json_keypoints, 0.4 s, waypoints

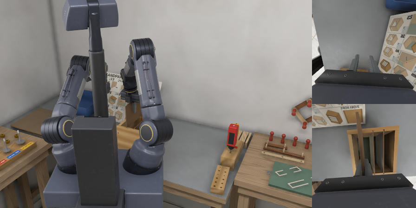R 476 -71 215, 14 -6 -99, -41 -91 0, 4. L 633 123 176, -1 0 -100, 91 -41 -1, 30. Base. Camera -1112 -225 1019, 90 2 -43, 2 -100 0
{"right": {"points": [459.4, -63.2, 333.2, 480.6, -59.9, 214.6, 471.1, -81.4, 214.6]}, "left": {"points": [634.1, 123.3, 296.2, 656.1, 113.3, 176.1, 610.6, 133.5, 176.4]}, "base": [0.0, 0.0, 0.000]}

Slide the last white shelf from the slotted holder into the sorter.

{"right": {"points": [459.2, -63.3, 266.3, 479.4, -61.6, 147.6, 471.3, -79.9, 147.7]}, "left": {"points": [634.2, 181.0, 295.7, 656.3, 171.1, 175.5, 610.7, 191.2, 175.8]}}
